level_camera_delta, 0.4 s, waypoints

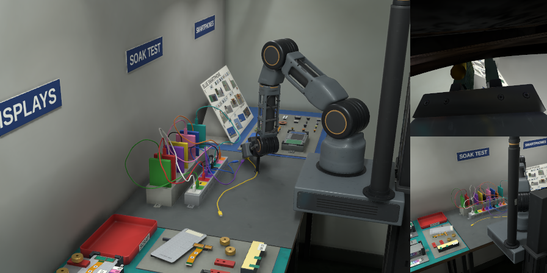R 169 771 1968, -28 48 83, -95 0 -32, 21. Base. Camera 802, 0 34 94, 100 0 0

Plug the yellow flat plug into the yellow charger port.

R499508500500500500500
